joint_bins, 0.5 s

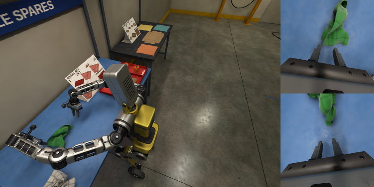R joints 95 -1 -85 59 -77 78 -30, 503 118 81, -1 37 -93, 100 1 -1, 31. L joints 112 50 -116 52 -55 88 -91, 548 391 107, 8 -32 -94, -100 -1 -8, 39. Torso joints 312. Base. Camera -219 475 1005, 25 -63 -74, -93 -37 0

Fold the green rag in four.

121 104 132 90 130 119 111 71 121 123 132 108 133 132 115 91 128 128 128 128
